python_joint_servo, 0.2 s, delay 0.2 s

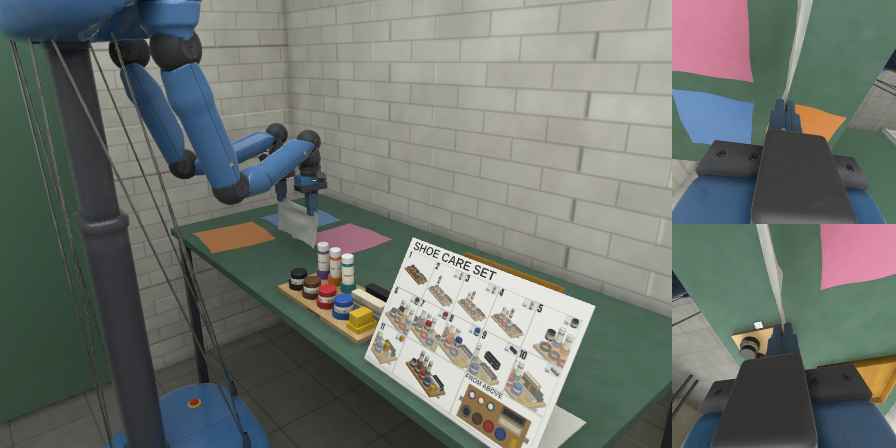R joints -16 11 98 0 -109 -74, 480 -97 189, 0 0 -100, 100 0 0, 3. L joints -16 11 98 0 -109 -74, 481 106 189, 1 0 -100, -100 0 -1, 3. Torso joints 826. Base. Camera -305 -1390 680, 53 78 -33, 82 -57 -3
right.servo_j([-0.274, 0.198, 1.704, 0.004, -1.903, -1.299])
right.gripper.move(0.003)
left.servo_j([-0.275, 0.196, 1.708, -0.003, -1.900, -1.299])
left.gripper.move(0.003)
torso.move(0.826)
base.move(0.000, 0.000, 0.000)

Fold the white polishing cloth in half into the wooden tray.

right.servo_j([-0.282, 0.194, 1.714, 0.001, -1.908, -1.292])
right.gripper.move(0.006)
left.servo_j([-0.271, 0.188, 1.722, -0.002, -1.904, -1.303])
left.gripper.move(0.005)
base.move(0.052, -0.055, 0.015)
